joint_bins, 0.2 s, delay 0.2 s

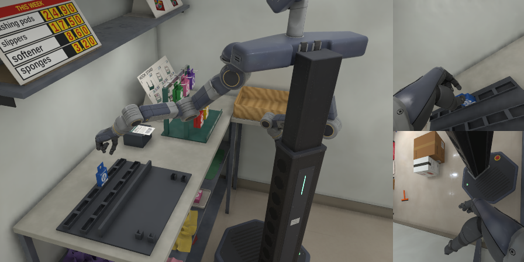R joints -18 -16 -14 90 -15 -109 -73, 147 -228 -21, -10 -90 -43, -49 42 -76, 96, tips 15 -12 123, 21 106 124, 4 106 125, -13 107 122, -28 104 102. L joints 43 48 66 82 -8 -76 -55, 226 716 166, 7 8 -99, -55 -83 -11, 6, tips 15 -32 125, 16 -62 126, 6 -44 74, -10 -40 66, -21 -40 59. Torso joints 672. Base. Camera -965 815 944, 79 -33 -51, -38 -92 1

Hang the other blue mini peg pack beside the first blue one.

128 128 128 128 128 128 128 255 128 128 128 128 128 128 128 128 128 128 128 128 128 128 128 140 132 126 113 128 133 123 18 128 128 128 128 128 128 128 128 128 128 128 128 128 128 128 128 128 128 128
